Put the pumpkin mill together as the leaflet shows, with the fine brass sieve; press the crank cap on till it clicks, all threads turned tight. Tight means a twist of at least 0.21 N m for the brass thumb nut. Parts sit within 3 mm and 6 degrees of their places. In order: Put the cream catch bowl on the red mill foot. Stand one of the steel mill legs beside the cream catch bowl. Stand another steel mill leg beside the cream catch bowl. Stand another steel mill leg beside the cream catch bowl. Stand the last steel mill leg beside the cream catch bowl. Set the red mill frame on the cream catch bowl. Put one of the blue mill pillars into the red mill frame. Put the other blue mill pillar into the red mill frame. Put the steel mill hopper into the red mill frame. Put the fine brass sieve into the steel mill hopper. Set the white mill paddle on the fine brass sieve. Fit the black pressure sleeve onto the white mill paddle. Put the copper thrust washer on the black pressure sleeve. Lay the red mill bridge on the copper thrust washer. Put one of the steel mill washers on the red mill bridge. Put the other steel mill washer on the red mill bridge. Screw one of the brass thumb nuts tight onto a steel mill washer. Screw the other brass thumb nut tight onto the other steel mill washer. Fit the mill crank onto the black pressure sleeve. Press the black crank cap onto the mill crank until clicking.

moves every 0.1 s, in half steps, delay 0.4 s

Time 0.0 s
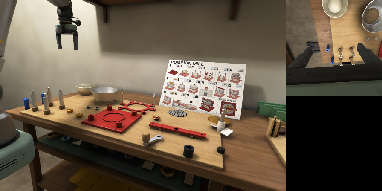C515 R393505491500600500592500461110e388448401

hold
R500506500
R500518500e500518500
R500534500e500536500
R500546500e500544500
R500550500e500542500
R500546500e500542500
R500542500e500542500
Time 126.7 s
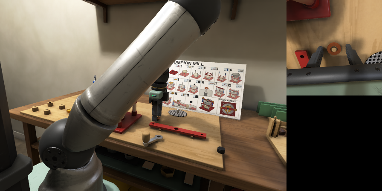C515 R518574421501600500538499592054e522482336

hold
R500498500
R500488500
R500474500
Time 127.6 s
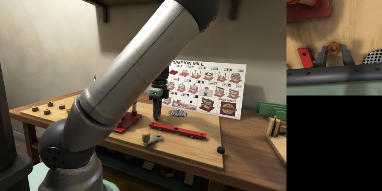C515 R518570421501600500539499592033e521481336

R458410503
R448410500
R440414498
R435420495
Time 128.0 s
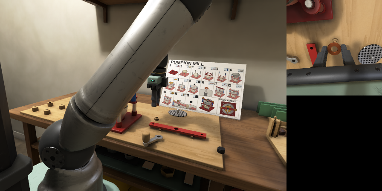C515 R515556421501600501539499592033e517478333

R429424493e469482492
R421434487
R415446483
R414464483
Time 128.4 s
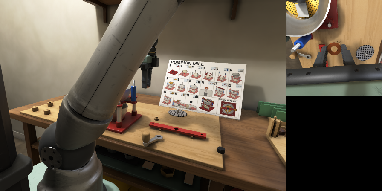C515 R503537421501600501538499592033e507472330

R419482484499500502500
R433502486e492498498
R449514490
R470522496
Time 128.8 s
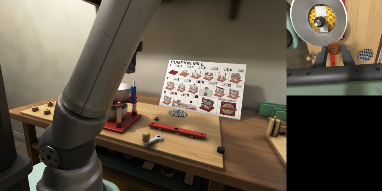C515 R485523418501600501539499592033e500468328

R486522498
R496514501
hold
R500500500
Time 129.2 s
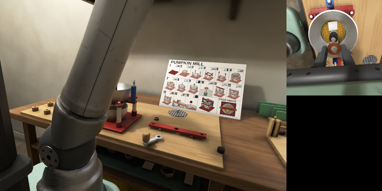C515 R472524415501600500539499592033e497467328

hold
R502500501
R501502502
R503506503
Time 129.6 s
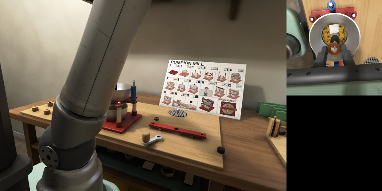C515 R471526415500600500539500592033e496466328

R501508502
R499510502
R500512500
R501512498
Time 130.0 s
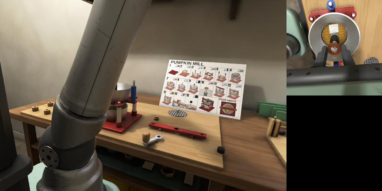C515 R471527415500600500539499592033e496466328

R500510500
R499510502
R500512500
R501512498
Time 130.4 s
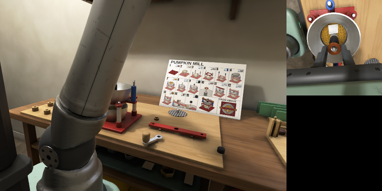C515 R471529415501600500538500592033e496466328

R500510500
R500510500
R500512500
R500512500e508502502
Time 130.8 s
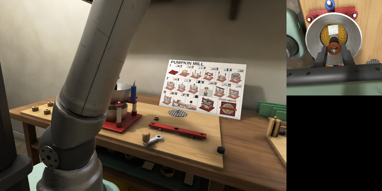C515 R471532415500600500539499592033e496466328

R500510500
R502510501
R500512500
R500510500
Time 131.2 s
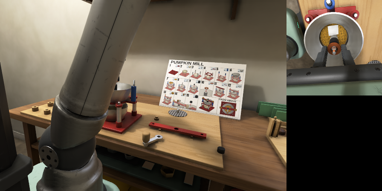C515 R471534415500600500539499592033e496466328

R500506500
hold
hold
R500500500
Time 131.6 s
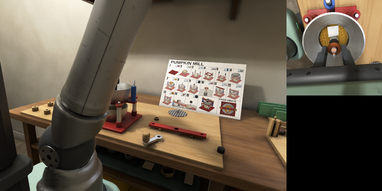C515 R471537415500600500539500592033e496466329

hold
hold
hold
R500500500500500500515
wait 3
R500496500
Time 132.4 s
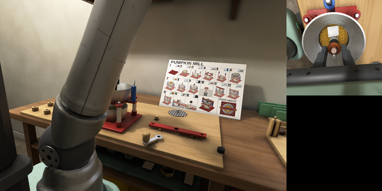C515 R471537415500600500539499592035e496466329

R500482500
R507470498
R523468492
R545472481
R566480470e541522464
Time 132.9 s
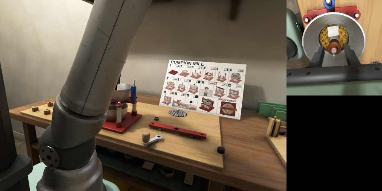C515 R471536415500600500539499592048e496466329

R581494462e548530455
R588514458e545532450
R590532458500502500500e540532451
R589548462e535532456
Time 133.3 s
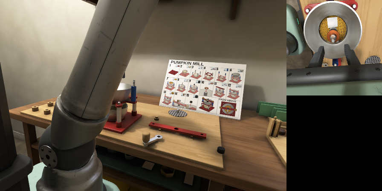C515 R478529412500600501539499592048e499468325

R584558465e531532461
R581562468e530530467
R580564472e528530472
R580566474e527530476
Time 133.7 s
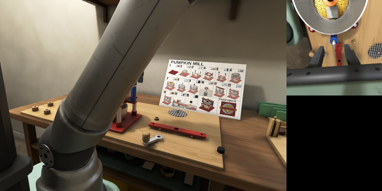C515 R498534404500600501539499592048e509475315

R577566477e528530483
R572562480e526528486
R562556484e524526490
R549550488e520522495
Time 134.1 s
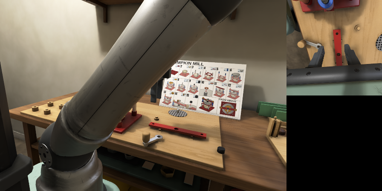C515 R516548397500600501539500592048e516482307

R535542493
R519532497
R507522498
R501510498
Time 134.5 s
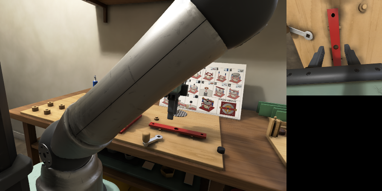C515 R531561393500600501539500592048e523488304

hold
R500500500
hold
R500506500
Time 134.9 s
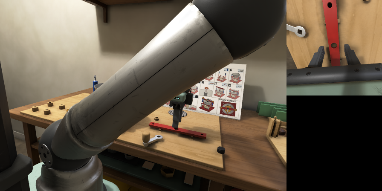C515 R534568392500600501539499592048e525491304

R500518500
R500524500
R500522500
R500516500498500499500
R500508500
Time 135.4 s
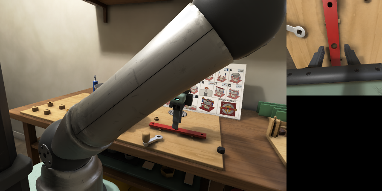C515 R534569392500600501539499592048e525491304

R500504500500500500500
R502502501500500500460
R502500501500500500460
R500498500500500500470
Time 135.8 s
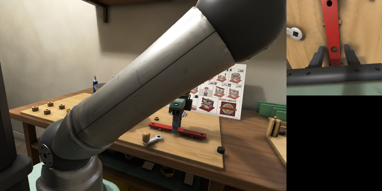C515 R534573392500600500539500592048e527492305

hold
hold
R500486500
R500470500
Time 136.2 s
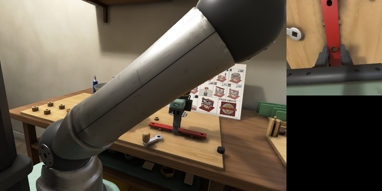C515 R535573392500600500539500592028e527492305

R498450499
R498432501e484488491
R493416502e481484493
R488406505e476478498
R481400507e472474505
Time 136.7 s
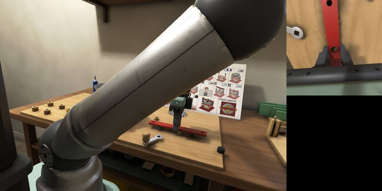C515 R535570392500600500539500592028e526491304

R476400510e473474509
R465402513e474472514
R456408517
R445416520
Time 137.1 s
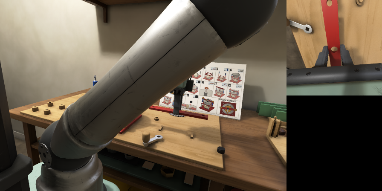C515 R533553393500600500539500592028e521487303

R433426525
R422440528
R414452533e473474532
R409468535e474476534
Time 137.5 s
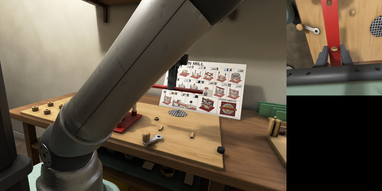C515 R526531395500600500539500592028e515481306

R405482536e470474535
R403496536e466474534
R405506536e463476536
R412516532e466480534
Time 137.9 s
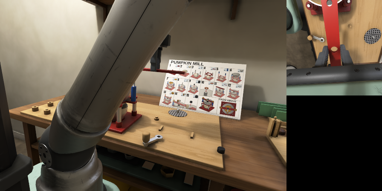C515 R509518401501600500539500592028e508474312

R422522528e467482530
R437526524e472484526
R451526520
R470522512
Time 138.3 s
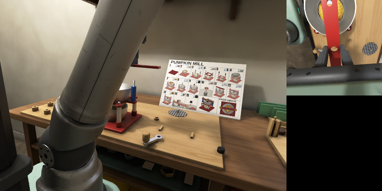C515 R488516409500600500539500592028e500468320

R484520504
R496512501
hold
hold
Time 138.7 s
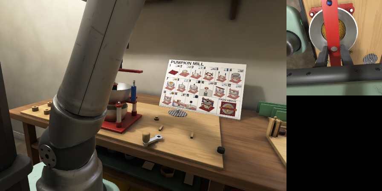C515 R473522415500600500539500592028e493465327

R500498500
R500502500
R500506500
R501506498
R501506498
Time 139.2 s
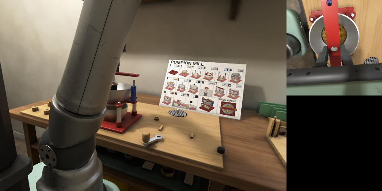C515 R471525415500600500539500592028e492464327

R500508500
R500510500
R500508500
R500508500
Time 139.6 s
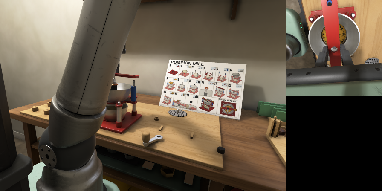C515 R471527415500600500539500592028e492464327

R500508500
R500508500
R500508500
R500508500
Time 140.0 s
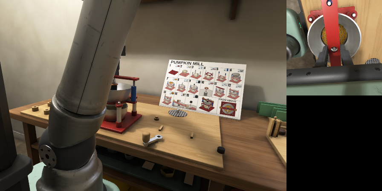C515 R471529415500600500539500592028e492464327

R500508500
R500508500
R498508499
R500508500
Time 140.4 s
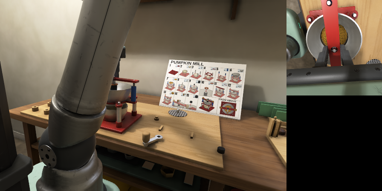C515 R471531415500600500539500592028e492464328

R500508500
R500508500e506504500
R500506500
hold
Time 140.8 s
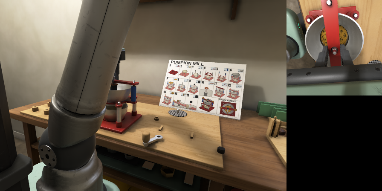C515 R471533415500600500539500592028e491464328

hold
R500500500500500500514
hold
hold
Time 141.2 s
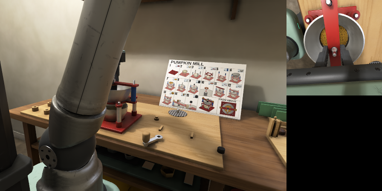C515 R471535415500600500539500592028e492465328

hold
R500494500
R500480500
R497464503500496500503
R491450512500490500500
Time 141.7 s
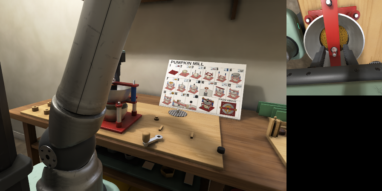C515 R471535415500600500539500592042e492465328

R477448523500486500500
R462458539500484500500e465488536
R458472549500484500500
R463490546500488500500
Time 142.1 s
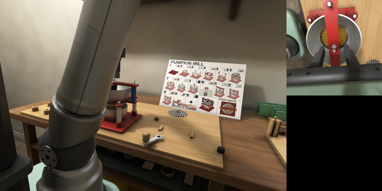C515 R470529416500600500537500593045e492465328

R471502538500492500500
R474508536500494500500
R474508534500494500500
R472508534502494501500e346498524
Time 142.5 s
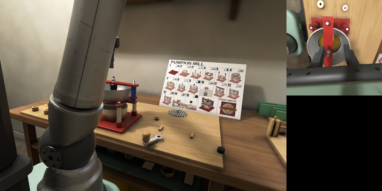C515 R462521425500600500526500597045e484462335

R471518538502492499500e343512536
R473528545502492499500e385522548
R475532545500492500500e435520547
R472548542500490500500e456520548
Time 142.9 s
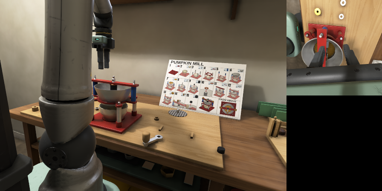C515 R456522432500600499521501598045e464459342

R467574547502486501500e453526551
R469594537502484501500e458526547
R482600520500484500500e470520535
R492598500500484500500e482514520
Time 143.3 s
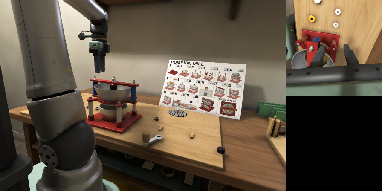C515 R450529441501600500515500599045e438463351

R495590486502484501500e491508510
R499574481502484501500e495504505
R502560484500484500500
R503548490500488500500
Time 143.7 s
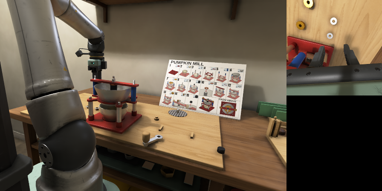C515 R445550448501600500503500600045e429469361

R501534496502492501500
R501518498500494500500
R501506498500498500500
hold
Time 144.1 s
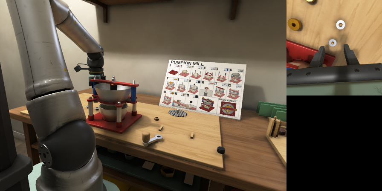C515 R445565444500600500491500600045e427470363

hold
R500512500
R499522498
R499522498
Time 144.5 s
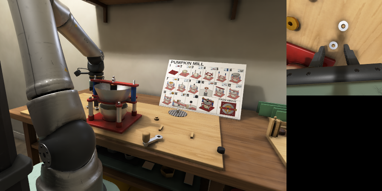C515 R445569444500600500488500599045e427471365

R501516498
R500510500
hold
hold
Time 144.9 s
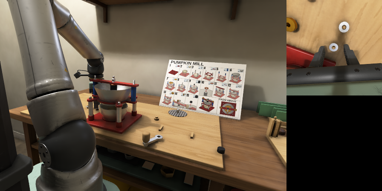C515 R445572444500600501488499599045e427471365

R500500500500500500460
R500500500500500500460
R500500500500500500467
hold
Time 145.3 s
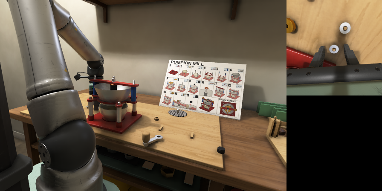C515 R445574444500600501488499599045e426472366

R500498500
R500488500e497500497
R501476502
R502468507
R507464512
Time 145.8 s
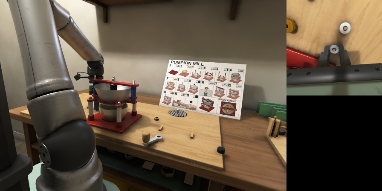C515 R445574444500600501488499599021e426472366

R515456521
R522444525
R531430523e514496504
R539418515e519492497
